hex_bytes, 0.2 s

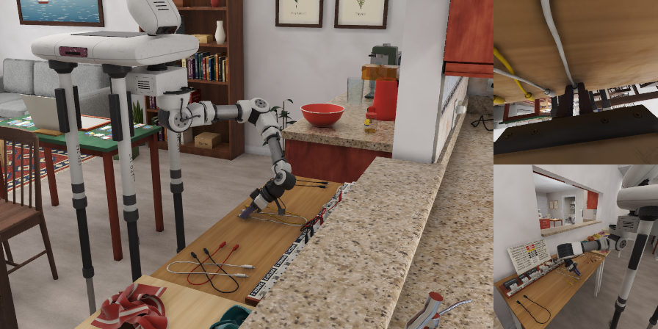R -16 828 1773, -68 71 18, -25 0 -97, 11. Base. Camera 1564, 0 33 94, 100 1 0

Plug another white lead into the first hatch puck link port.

800800800800800800FF9800800800
